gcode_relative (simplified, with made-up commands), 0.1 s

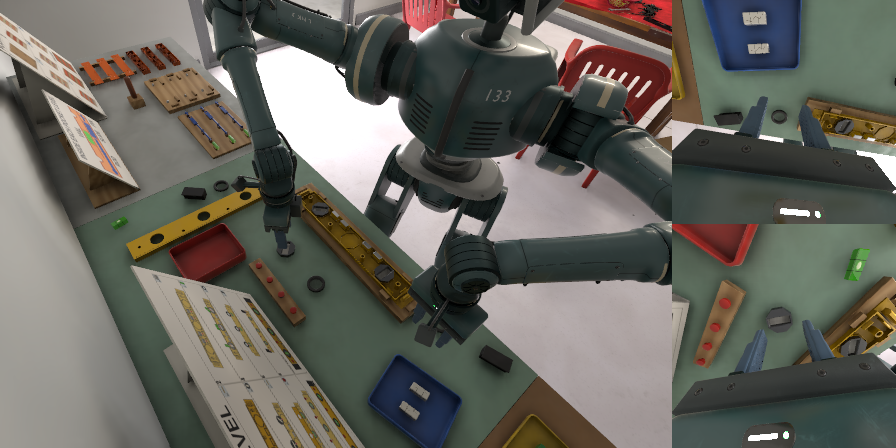R 397 -231 58, -3 2 -100, -88 -47 2, 51. L 458 136 113, 0 -1 -100, -34 -94 1, 45. Base. Camera 776 105 707, -56 -30 -77, -52 85 5

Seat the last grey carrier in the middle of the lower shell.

T1 G91 G1 X1.2 Y-0.2 Z-3.3 A0.1 B-0.3 C-0.7 S50.8
